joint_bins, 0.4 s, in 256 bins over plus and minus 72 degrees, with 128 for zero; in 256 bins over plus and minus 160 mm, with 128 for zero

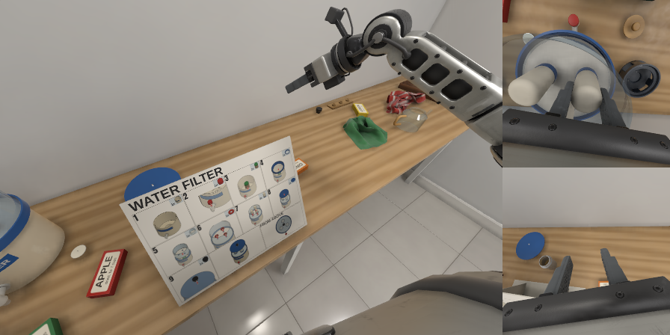R joints 62 64 -45 100 -100 61 0, 566 -286 364, 66 38 -65, 50 -87 0, 47. L joints 63 61 -41 48 -117 99 165, 457 592 226, 0 0 -100, -9 100 0, 41. Torso joints 483. Base. Camera 117 -23 576, 66 -20 -73, -29 -96 0

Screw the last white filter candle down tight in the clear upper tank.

128 128 128 128 128 128 128 108 131 129 121 128 132 126 51 71 128 128 128 128
